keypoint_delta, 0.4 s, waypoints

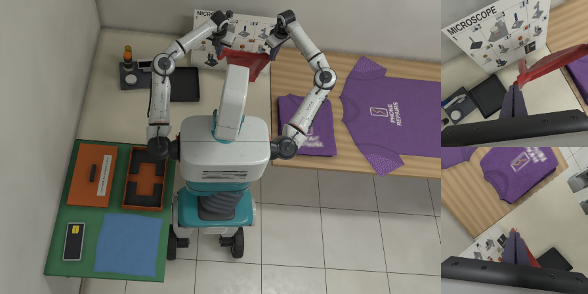R 396 1494 1287, -1 100 7, -74 4 -68, 2. L 148 1494 1296, 9 97 22, 93 -1 -36, 2. Base. Camera 1789, 9 88 47, 99 -10 0

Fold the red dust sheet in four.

R500558438507502485500501479 L501555450489507460481507463 B500500500
